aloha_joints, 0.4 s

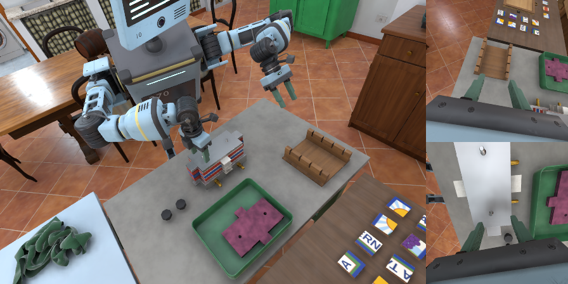R joints 124 12 -87 85 95 -94 -39, 515 -7 156, 1 0 -100, 93 38 2, 58. L joints 151 76 -109 130 67 -79 -111, 499 375 227, 63 16 -76, 25 -97 0, 52. Torso joints 392. Base. Camera 1068 -92 810, -66 17 -73, 39 91 -14
[2.633, 1.331, -1.906, 2.267, 1.165, -1.386, -1.934, 0.47, 2.161, 0.210, -1.520, 1.486, 1.651, -1.642, -0.678, 0.53, 0.392, 0.000, 0.000, 0.000]

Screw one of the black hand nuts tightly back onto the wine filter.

[2.635, 1.331, -1.905, 2.267, 1.166, -1.388, -1.934, 0.47, 2.106, 0.401, -1.531, 1.482, 1.600, -1.627, -1.065, 0.47, 0.391, 0.000, 0.000, 0.000]
